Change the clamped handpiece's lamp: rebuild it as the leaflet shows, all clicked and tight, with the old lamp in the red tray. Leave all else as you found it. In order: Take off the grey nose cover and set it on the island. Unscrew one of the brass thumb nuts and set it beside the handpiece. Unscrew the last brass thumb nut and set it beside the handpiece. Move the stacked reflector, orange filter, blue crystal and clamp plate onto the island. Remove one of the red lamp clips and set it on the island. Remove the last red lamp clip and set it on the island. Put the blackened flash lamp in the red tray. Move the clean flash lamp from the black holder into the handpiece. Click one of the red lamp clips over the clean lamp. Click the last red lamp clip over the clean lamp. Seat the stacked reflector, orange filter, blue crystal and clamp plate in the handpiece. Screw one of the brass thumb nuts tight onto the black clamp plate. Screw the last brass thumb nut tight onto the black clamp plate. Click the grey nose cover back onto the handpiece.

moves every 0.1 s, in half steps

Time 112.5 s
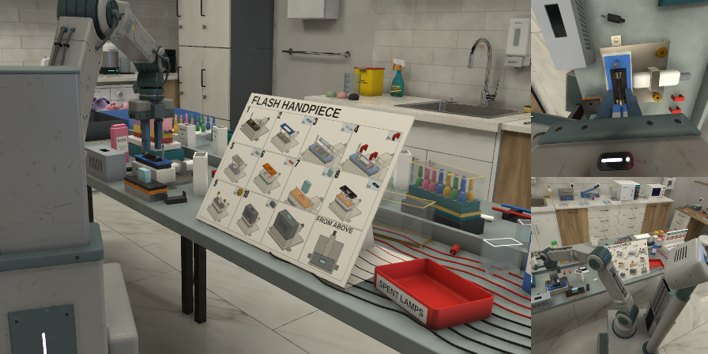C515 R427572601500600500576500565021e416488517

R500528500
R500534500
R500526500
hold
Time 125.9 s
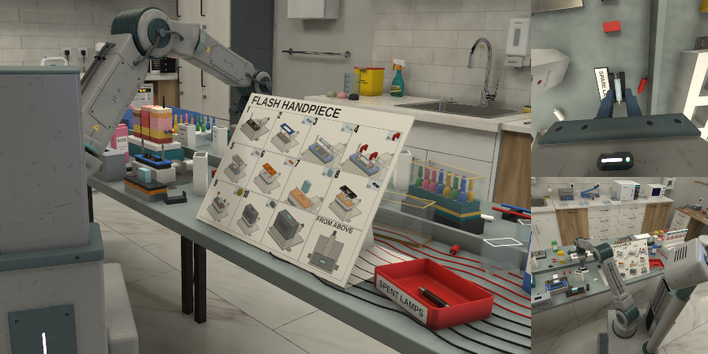C515 R494584585500600500576500565021e440497521

hold
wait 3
R500514496
R498528494
R498534496
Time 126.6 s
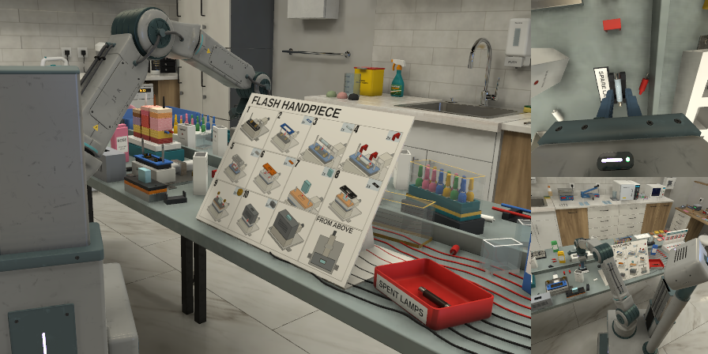C515 R494586584500600500576500565021e440497521

R498528498
hold
R500506500
hold
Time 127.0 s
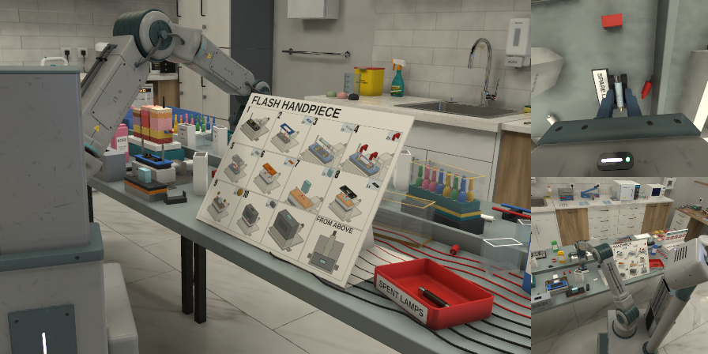C515 R494590584500600500576500565021e441498522

R500500500498500500488
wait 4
R500500500500500500497
hold
hold
R500474500
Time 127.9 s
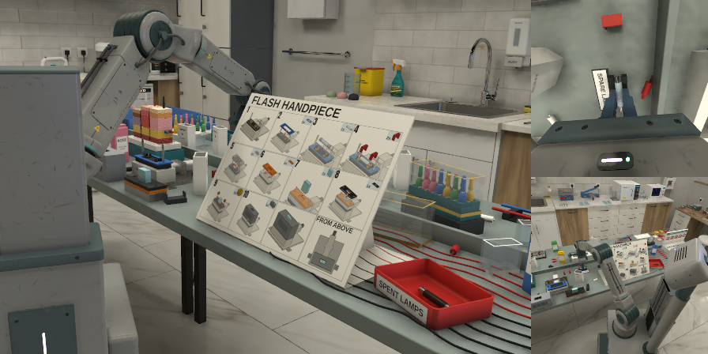C515 R494590584500600499576500565011e441498522

R500444500502500500500
R500408500
R496390500
R486380504
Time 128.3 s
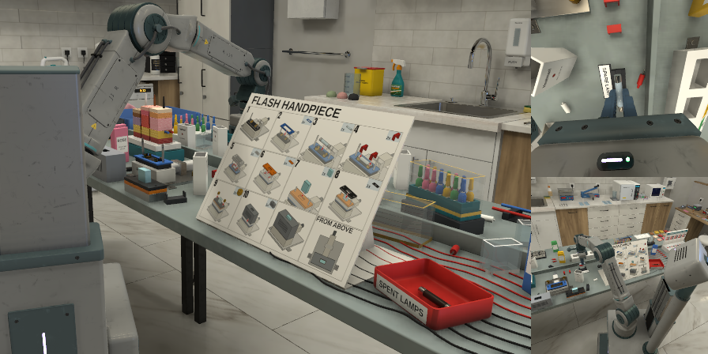C515 R494574584500600500576500565011e439495518

R466386507
R430422516
R395460525498498500500
R375488532
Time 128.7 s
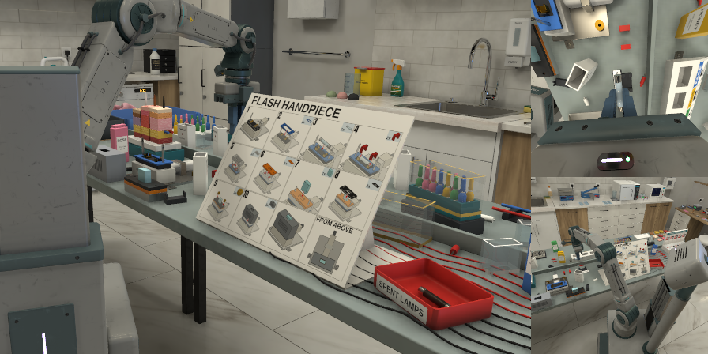C515 R484558587500600501576500565011e432490515

R371498532
R373500530
R373500530
R373500530
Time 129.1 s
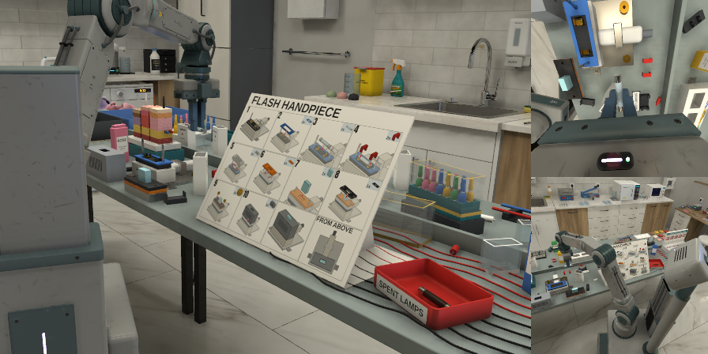C515 R455557594500600500576500566011e421487513

R373504530
R383516530
R401532525
R434552516
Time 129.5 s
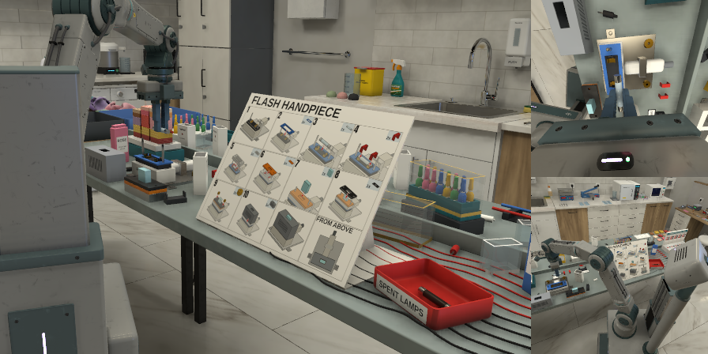C515 R432560600500600500576500566011e414486514

R468566507
R492560502
R498546500
R500524500
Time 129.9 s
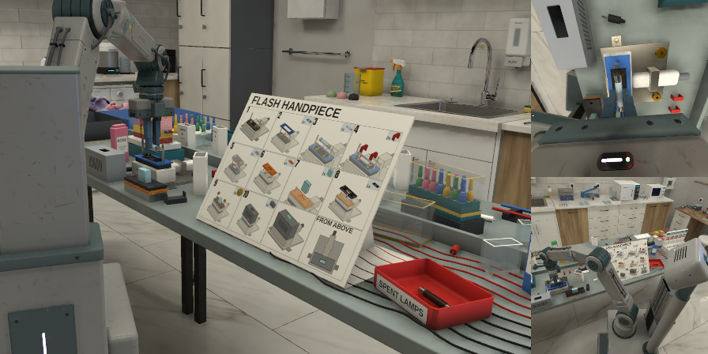C515 R427572601500600500576500565011e413488517

hold
R502500500
hold
hold
R500502500
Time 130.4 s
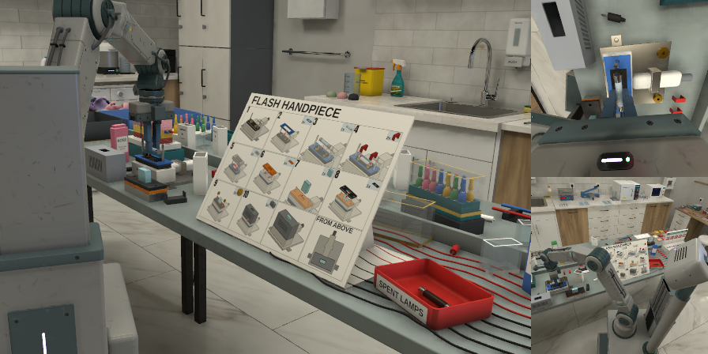C515 R427573601500600500576500566011e413488517

R500504500
R500508500
R500510500
R500512498
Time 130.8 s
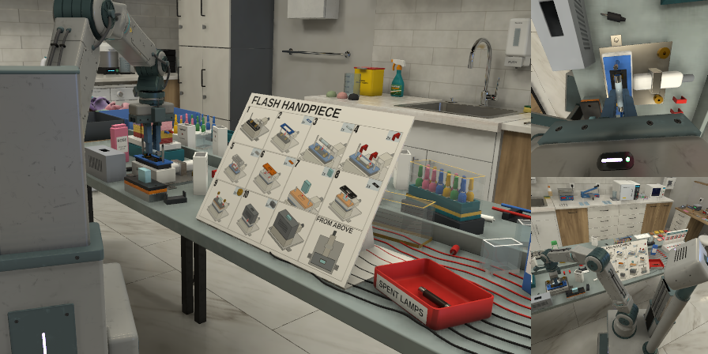C515 R427574601500600500576500566011e413488518

R500512498
R500512500
R500512502
R500512500
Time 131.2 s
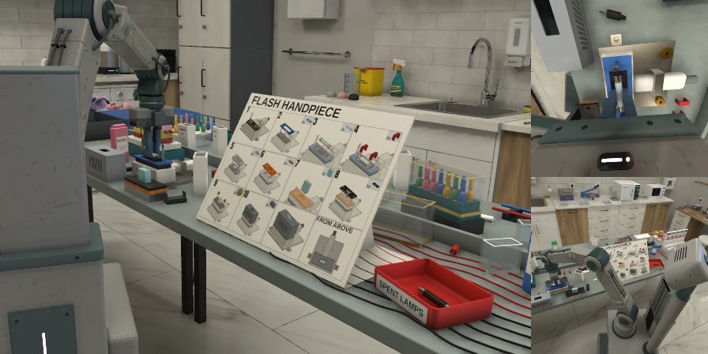C515 R427577601500600500575500566011e413489518

R500512500
R500510500
R500500500
hold
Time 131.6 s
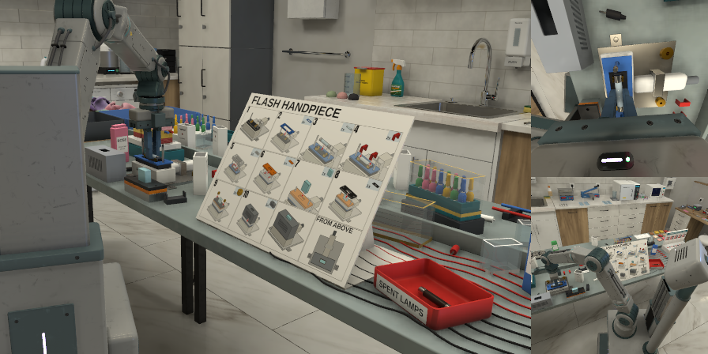C515 R427577601500600500575500566011e413489519

hold
hold
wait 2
R500500500500500500511
hold
